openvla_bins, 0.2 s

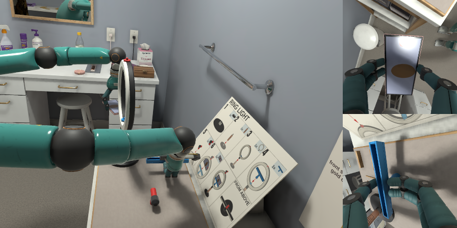R -11 197 905, -19 54 82, 10 84 -53, 23, tips 0 -54 145, 12 -14 125, -12 -14 125. L -255 -37 1175, -11 89 43, -82 16 -55, 64, tips 0 44 146, 12 -37 146, -12 -37 146. Base. Camera 1372, 12 -89 -44

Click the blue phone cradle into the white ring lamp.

128 128 128 128 128 128 0 128 147 128 128 128 128 128 128 128 128 128 128 128 128 128 99 128 128 128 128 128 128 128 128 128 128 128 128
